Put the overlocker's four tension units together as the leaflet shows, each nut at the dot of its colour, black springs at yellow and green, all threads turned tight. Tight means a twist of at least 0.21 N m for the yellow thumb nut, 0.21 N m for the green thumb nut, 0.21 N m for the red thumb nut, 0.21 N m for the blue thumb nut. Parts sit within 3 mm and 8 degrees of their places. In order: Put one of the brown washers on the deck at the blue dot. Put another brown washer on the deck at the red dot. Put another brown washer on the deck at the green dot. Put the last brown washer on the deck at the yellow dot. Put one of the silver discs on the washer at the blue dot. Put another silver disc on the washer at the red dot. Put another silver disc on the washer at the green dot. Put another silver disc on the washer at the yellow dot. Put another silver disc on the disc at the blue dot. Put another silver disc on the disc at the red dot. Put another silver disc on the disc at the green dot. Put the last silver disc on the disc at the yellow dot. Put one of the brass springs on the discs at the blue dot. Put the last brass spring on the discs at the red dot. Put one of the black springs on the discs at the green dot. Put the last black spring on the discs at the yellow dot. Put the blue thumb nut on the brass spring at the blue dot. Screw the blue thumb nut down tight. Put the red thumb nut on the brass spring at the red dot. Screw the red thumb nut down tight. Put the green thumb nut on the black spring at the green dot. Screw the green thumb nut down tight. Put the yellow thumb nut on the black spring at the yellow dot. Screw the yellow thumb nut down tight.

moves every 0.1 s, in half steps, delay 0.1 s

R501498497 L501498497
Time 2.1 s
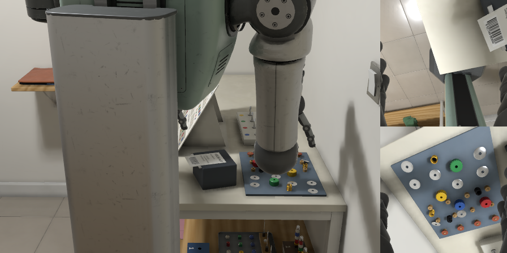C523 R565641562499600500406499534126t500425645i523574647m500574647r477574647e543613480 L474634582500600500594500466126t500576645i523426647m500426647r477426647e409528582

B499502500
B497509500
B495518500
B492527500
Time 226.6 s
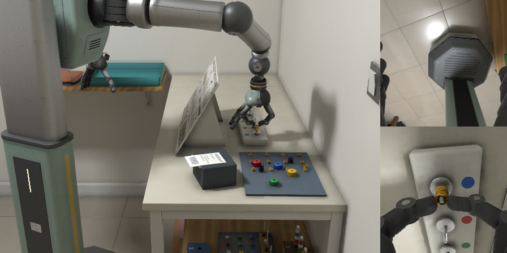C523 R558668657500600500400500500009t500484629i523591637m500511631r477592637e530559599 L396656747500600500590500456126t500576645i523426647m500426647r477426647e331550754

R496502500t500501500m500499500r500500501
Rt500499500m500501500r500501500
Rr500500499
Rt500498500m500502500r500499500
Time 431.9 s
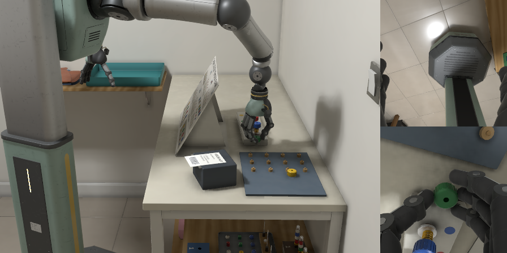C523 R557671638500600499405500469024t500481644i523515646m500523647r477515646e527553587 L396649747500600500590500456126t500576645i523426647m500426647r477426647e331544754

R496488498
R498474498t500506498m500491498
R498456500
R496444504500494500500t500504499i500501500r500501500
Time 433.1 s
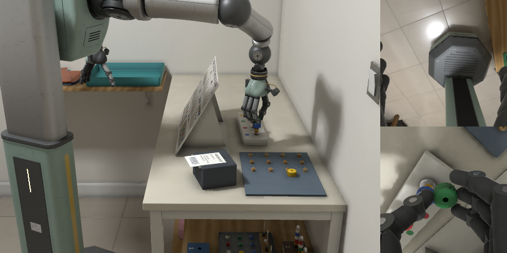C523 R557656648500600500425500434025t500480645i523516646m500522647r477515646e527551588 L396649747500600500590500456126t500576645i523426647m500426647r477426647e331544754

R497496526500464500500t500509497m500489497r500498499
R497496526500464500500
R499496524500464500500t500507498i500499500r500499500e507500524
R499496522500462500500
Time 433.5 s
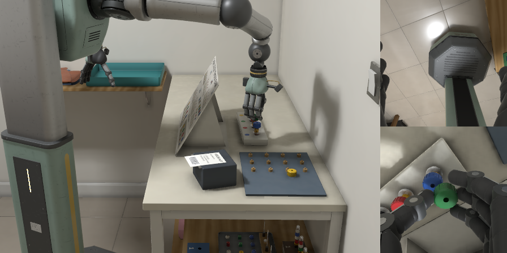C523 R557655654500600500448499414024t500481645i523514645m500522647r477514645e529553592 L396649747500600500590500456126t500576645i523426647m500426647r477426647e331544754

R499494524500462498500
R497498522500464500500
R499496524500464500500m500491497
R499496524500464500500t500506498i500501500r500501500
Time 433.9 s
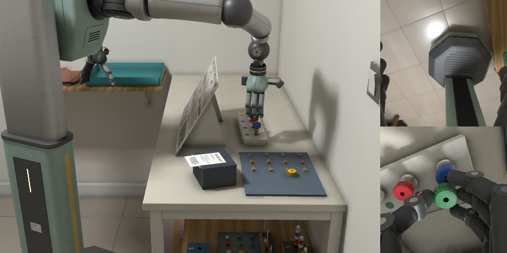C523 R557655659500600499474499403024t500480645i523513645m500522647r477514645e530553597 L396649747500600500590500456126t500576645i523426647m500426647r477426647e331544754

R499496524500464500500t500505499
R499496522500464500500
R497496524502462500500m500490497
R497496524502464498500t500506498
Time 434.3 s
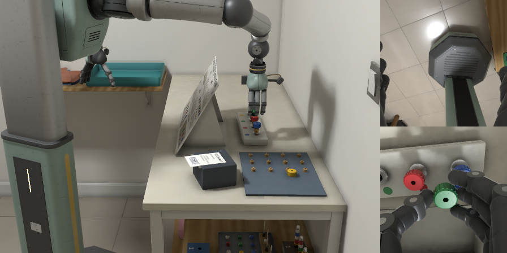C523 R558655665500600499502499400024t500480645i523514645m500522647r477514646e531554602 L396649747500600500590500456126t500576645i523426647m500426647r477426647e331544754

R499496524500464498500
R499496524500464500500
R497496526500462500500
R499496526500464500500
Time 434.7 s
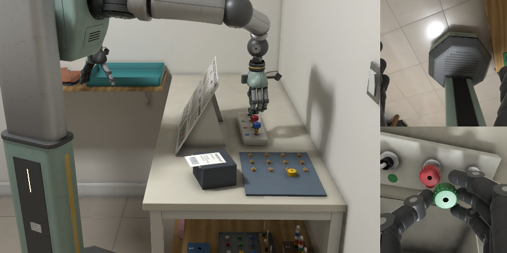C523 R558654670500600500526500403024t500480645i523514645m500522647r477514646e531555606 L396649747500600500590500456126t500576645i523426647m500426647r477426647e331544754

R499496528500464500500
R499496530500464500500
R497496534500462500500
R497496536500464500500e500496542
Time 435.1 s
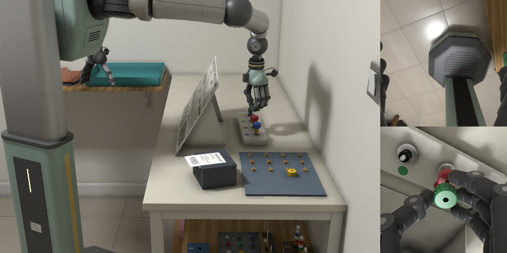C523 R558654677500600500554500416024t500480645i523514645m500522647r477514646e532556612 L396649747500600500590500456126t500576645i523426647m500426647r477426647e331544754

R498496546500470498500
R500498556500478498500
R498512558500488500500e493500574
R500522554
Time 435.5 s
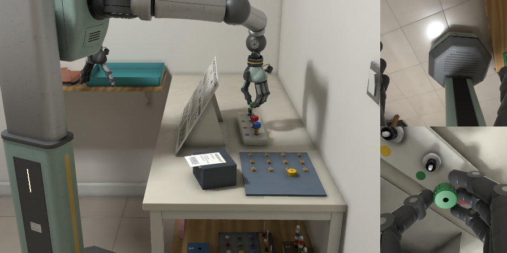C523 R558654688500600500570500429024t500480645i523514645m500522647r477514646e531556623 L396649747500600500590500456126t500576645i523426647m500426647r477426647e331544754

R501522532
R496522508
R496512496
hold
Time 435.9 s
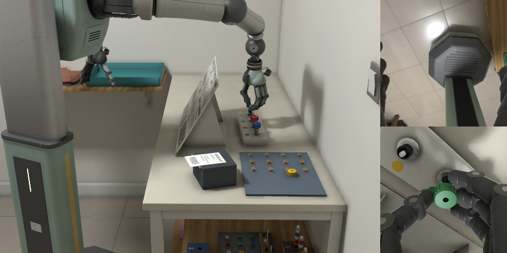C523 R559660694500600499571500429024t500480645i523514645m500522647r477514646e530557632 L396650747500600500590500456126t500576645i523426647m500426647r477426647e331544754

hold
hold
hold
hold
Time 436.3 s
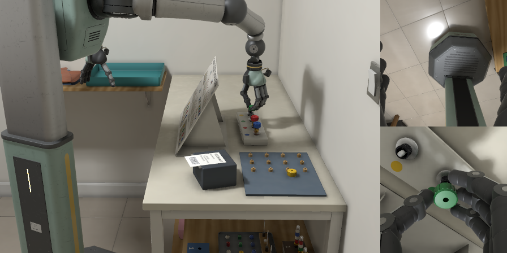C523 R559660693500600500571500429024t500480645i523514645m500522647r477514646e530557632 L396649747500600500590500456126t500576645i523426647m500426647r477426647e331544754

R498502498
R498508496
R496508496
R496504498
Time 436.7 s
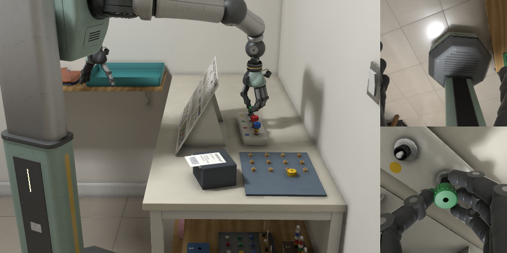C523 R559661693500600500571500429024t500480645i523514645m500522647r477514646e530558632 L396649747500600500590500456126t500576645i523426647m500426647r477426647e331544754

R496502500
R498504498
R498506498
R496506498
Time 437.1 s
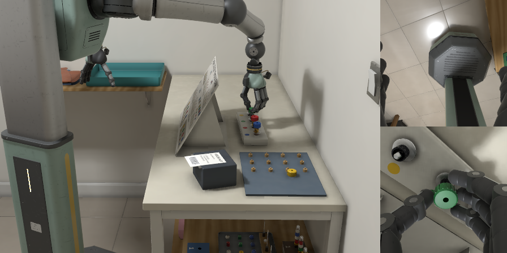C523 R559663693500600500571500429024t500480645i523514645m500522647r477514646e530559632 L396649747500600500590500456126t500576645i523426647m500426647r477426647e331544754

R496502500
hold
hold
R498500500500514500500t500506498m500489497r500499500
R498500500500532500500i500499500
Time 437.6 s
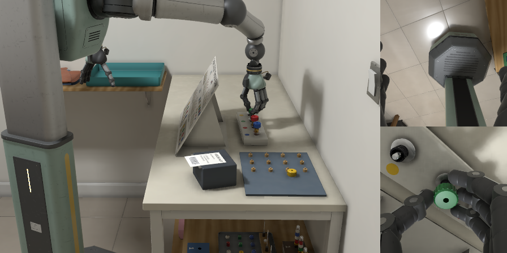C523 R559663693500600500570500428024t500480645i523514645m500522647r477514646e529559633 L396649747500600500590500456126t500576645i523426647m500426647r477426647e331544754

R500500500500568500500
R500500498500600500500m500490497
R500500498500616500500
R500500498502618500500
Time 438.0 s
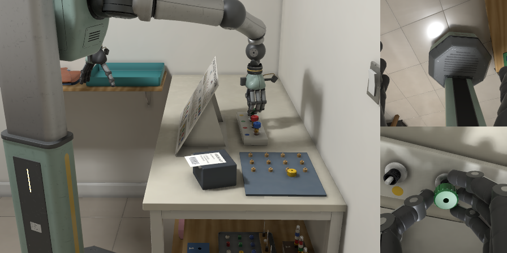C523 R559663693500600499520499402024t500481645i523514645m500522647r477514646e529561633 L396649747500600500590500456126t500576645i523426647m500426647r477426647e331544754

R500498498502618498500
R498498498500620498500
R498500498500618500500
R498500498502618500500
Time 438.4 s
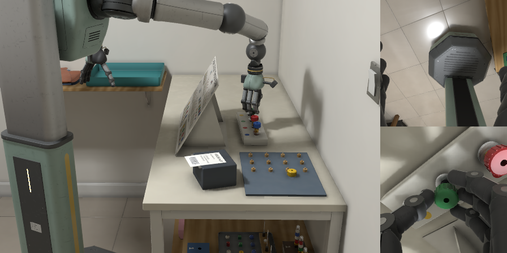C523 R560663692500600499446500416024t500481645i523513645m500523647r477514646e529564631 L396649747500600500590500456126t500576645i523426647m500426647r477426647e331544754

R496498498502620500500
R496498498500620500500
R496498500500620500500
R496498500500618498500
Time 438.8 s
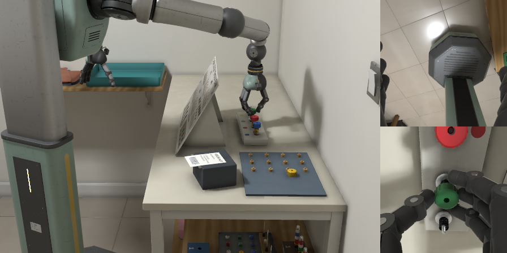C523 R559664691500600499400500498024t500481645i523513645m500523647r477514646e528568630 L396649747500600500590500456126t500576645i523426647m500426647r477426647e331544754

R496498502500620498500
R496498502502622498500e498508504
R496498502502618498500
R496498502502618500500e500500506
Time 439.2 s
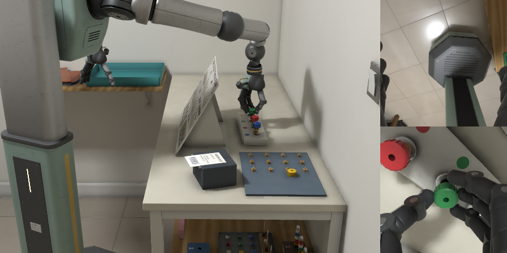C523 R558664691500600500435500576024t500481645i523513645m500523647r477514646e528570629 L396649747500600500590500456126t500576645i523426647m500426647r477426647e331544754

R498498504500620500500m500488497
R498498504500618498500e498500510
R498498504500622498500
R500498502502618500500t500508498m500490498e500496508
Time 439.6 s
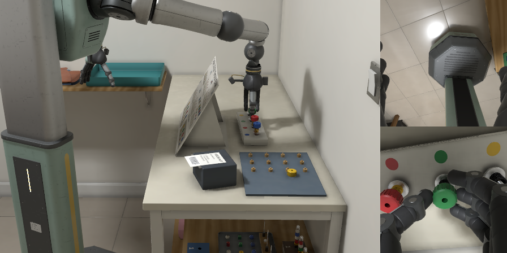C523 R558664692500600499518501598024t500479645i523513645m500521646r477514646e528570629 L396649747500600500590500456126t500576645i523426647m500426647r477426647e331544754

R500498502502618500500
R500498502500618498500e498498512
R500498502500618500500
R500498502500614500500i500501501m500492498
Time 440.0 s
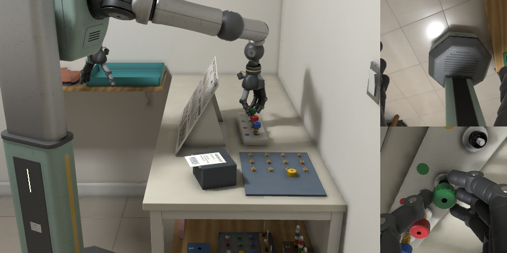C523 R558664693500600500581500558024t500479645i523513645m500521647r477514646e528570630 L396649747500600500590500456126t500576645i523426647m500426647r477426647e331544754

R500498502500592500500t500507498r500501500
R500498500500564498500t500505498i500501500m500494498
R500498498500532498500t500502500i500499500m500498500r500501500
R500498496500504500500t500499500i500499499m500501500
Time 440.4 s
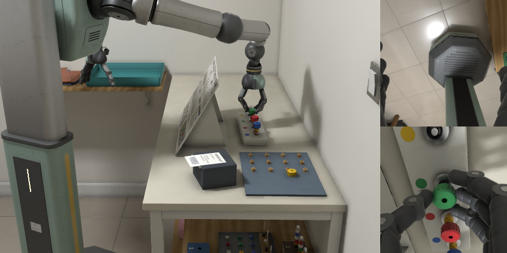C523 R558664693500600499600500491024t500479645i523514646m500521647r477514646e527572630 L396649747500600500590500456126t500576645i523426647m500426647r477426647e331544754

R500498494500476500500i500500499
R502498496500452500500t500499500i500501500m500501500r500501500
R500498496500422500500i500502500m500501500
R500498496500396500500t500498499i500504500m500503500r500503500e502486506
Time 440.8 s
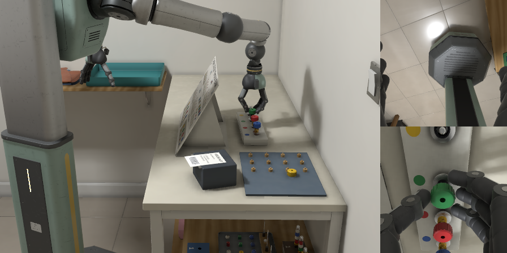C523 R559664693500600500599500515028t500476646i523514645m500522647r477515646e527571630 L396649747500600500590500456126t500576645i523426647m500426647r477426647e331544754

R500498496500384500500t500495499i500509501m500506500r500509501
R498498498500384500500t500494499i500510501r500510501
R496498498500384500500m500502500
R496498500500382500500t500499500i500505501
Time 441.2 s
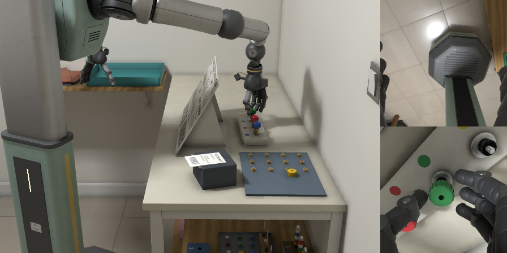C523 R559664692500600499555501584038t500471645i523522646m500527647r477523646e528569630 L396649747500600500590500456126t500576645i523426647m500426647r477426647e331544754

R496498500500380500500t500501500r500503500e502480512
R496498498500380500500m500500499
R498496498500384500500i500501500r500501500
R496498498500382500500
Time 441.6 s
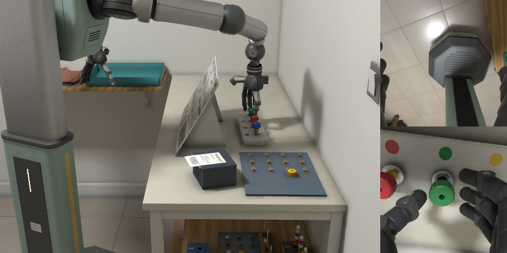C523 R559664693500600500480500598038t500471645i523526647m500526647r477526647e529565631 L396649747500600500590500456126t500576645i523426647m500426647r477426647e331544754

R496496500500384500500
R496496498500384500500
R496498500500382500500
R496498498500382500500
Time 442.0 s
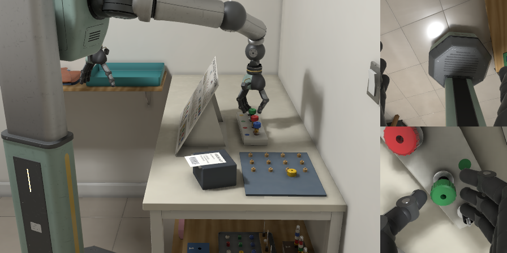C523 R559664693500600500407500537038t500471645i523526646m500527646r477526647e529562631 L396649747500600500590500456126t500576645i523426647m500426647r477426647e331544754

R496498498500386500500
R498498498500384500500e501482516
R498498498500384500500
R496496500500382500500
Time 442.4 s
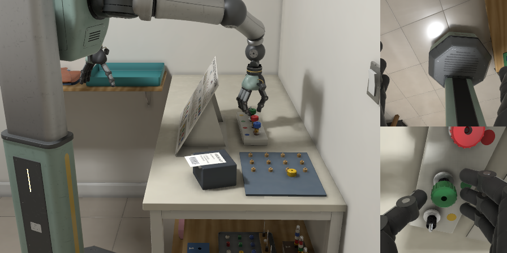C523 R559664693500600500412500453038t500471645i523526646m500527646r477526647e530559632 L396649747500600500590500456126t500576645i523426647m500426647r477426647e331544754

R496498498500384500500
R498496498500382500500
R498498498500382500500
R498498500502384500500t500502500i500499500m500499500r500498500
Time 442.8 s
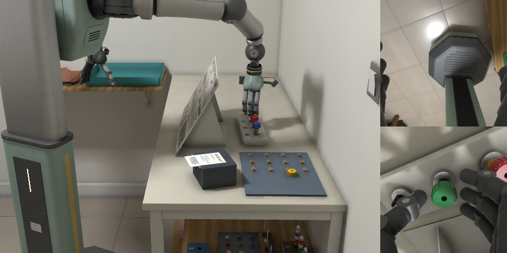C523 R559664692500600499469499405038t500471645i523526646m500527646r477526647e530556633 L396649747500600500590500456126t500576645i523426647m500426647r477426647e331544754

R496498498500382500500r500499500e499480518
R496496498500384500500t500506499i500497500m500498500r500497500
R496496500500384500500t500501500i500499500r500499500
R498498498500390500500t500503499i500499500r500498500
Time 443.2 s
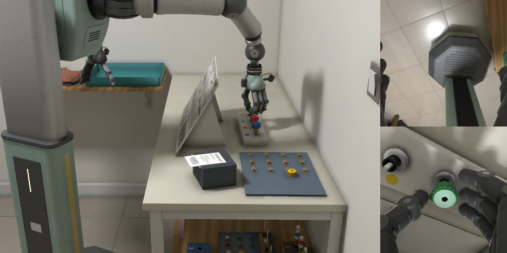C523 R559664692500600499562500421033t500474645i523525646m500526646r477525647e530552635 L396649747500600500590500456126t500576645i523426647m500426647r477426647e331544754

R498498498500430500500t500501500i500499500
R496498498500474500500t500504500i500496500m500496500r500496500
R496496500500494500500i500495500r500495500
R498496500t500504500m500496500
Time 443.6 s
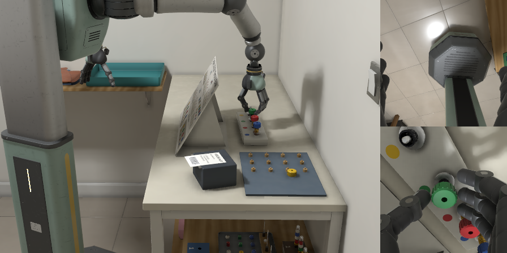C523 R559664692500600499589499454031t500476645i523523646m500524646r477523646e529550636 L396649747500600500590500456126t500576645i523426647m500426647r477426647e331544754

Rt500500501i500501500m500501500r500501500
Rt500503499i500500499m500499500r500500499
R498498498500508500500t500506498i500498499m500497499r500498499
R496498498500550500500t500508497m500495499
R496498500500594500500i500497500
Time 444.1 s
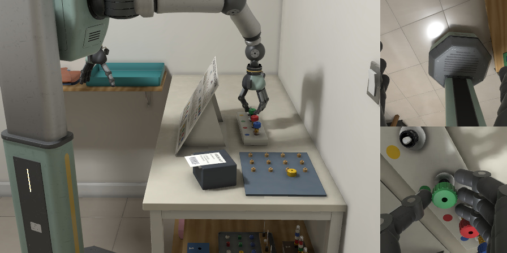C523 R559664693500600499588500453027t500478645i523520646m500523647r477520646e529550637 L396649747500600500590500456126t500576645i523426647m500426647r477426647e331544754

R498498500500612498500t500507498i500497500m500494499r500497500
R500498500500616498500
R498498498500618500500
R498498498500620500500i500499500m500492498r500498500
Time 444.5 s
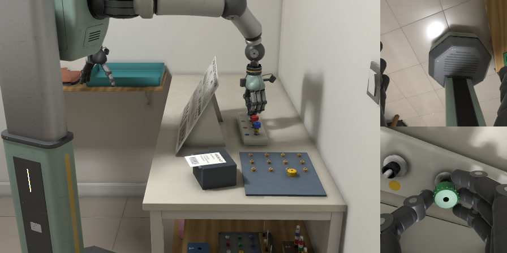C523 R559664693500600499531499405025t500481644i523517646m500523647r477517646e530554635 L396649747500600500590500456126t500576645i523426647m500426647r477426647e331544754

R498498498500620500500i500499500
R498496498500618498500e498512502
R498496498500616498500i500499500
R496496498500616500500
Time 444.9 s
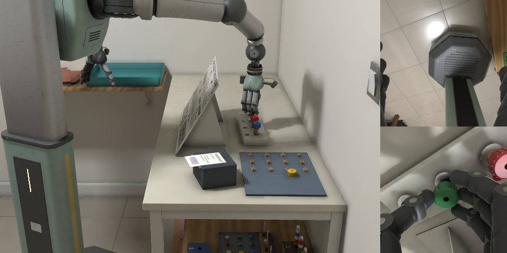C523 R559664693500600500445500417025t500481644i523516646m500523647r477515646e530557633 L396649747500600500590500456126t500576645i523426647m500426647r477426647e331544754

R496496498500618500500m500492498
R496496498500616500500t500507498
R496496500500620498500
R496496500500618498500
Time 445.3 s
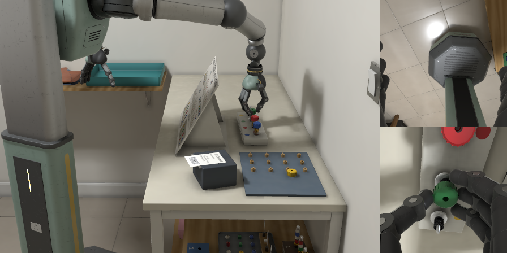C523 R559664692500600499401500489025t500480644i523515646m500523647r477515646e529561632 L396649747500600500590500456126t500576645i523426647m500426647r477426647e331544754

R496496500502618500500m500492498r500499500
R496496500502616500500i500499500e498510502
R496496502500618500500
R496496502500618498500
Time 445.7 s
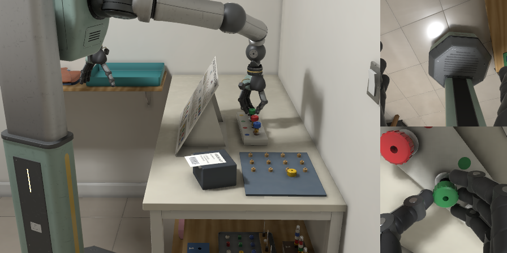C523 R559664692500600500428500569025t500480644i523515646m500523647r477514646e529564630 L396649747500600500590500456126t500576645i523426647m500426647r477426647e331544754

R496496502500618498500
R498496502502618500500
R498496502502616500500
R498496502500616498500
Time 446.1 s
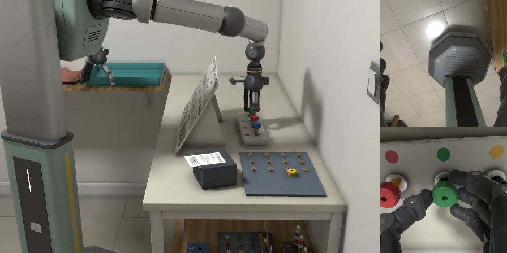C523 R558664692500600500508500600024t500480645i523514645m500522647r477514646e528567630 L396649747500600500590500456126t500576645i523426647m500426647r477426647e331544754

R498496504500620498500e496508510
R500496504502616498500
R500496504502618500500
R500496502502614500500
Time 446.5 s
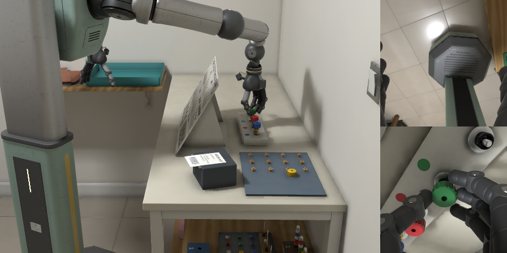C523 R558664692500600499581500558024t500479645i523514645m500521647r477514646e528569630 L396649747500600500590500456126t500576645i523426647m500426647r477426647e331544754

R500496502500592498500
R500496502500562498500t500507498m500495499
R500496502500532500500t500502500m500498500
R500494502500504500500t500499500m500501500
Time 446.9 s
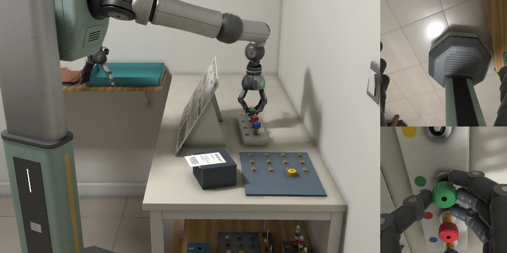C523 R558664692500600499600500494025t500479645i523514645m500521647r477514646e527572630 L396649747500600500590500456126t500576645i523426647m500426647r477426647e331544754

R502496502500476498500i500501500r500501500
R502496500502452498500t500499500i500502500m500501500r500502500
R500496498500422500500m500502500
R498498498500396500500t500498499i500504500m500504500r500504500
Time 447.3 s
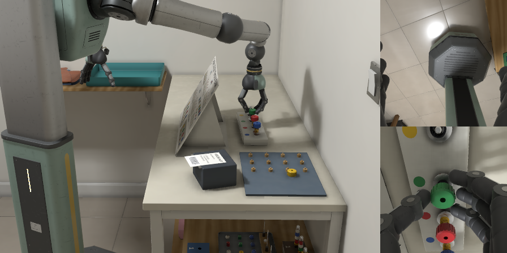C523 R559664693500600500600500507028t500476646i523515645m500522647r477515646e527571630 L396649747500600500590500456126t500576645i523426647m500426647r477426647e331544754

R498498498500384500500t500495499i500509501m500506500r500509501e502484510
R500498496500382500500t500495499i500509501m500504500r500510501
R500498498500382500500i500507501m500501500
R496498498500382500500t500499500
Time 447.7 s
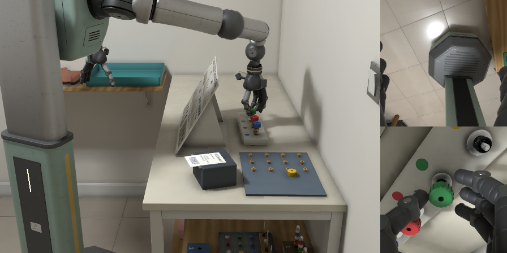C523 R559664693500600500563500578037t500472645i523522646m500527647r477522646e528568630 L396649747500600500590500456126t500576645i523426647m500426647r477426647e331543754

R496496498500384500500t500501500i500502500r500502500
R496498498500384500500
R496498498500384500500i500501500e502482512
R496498498500384500500
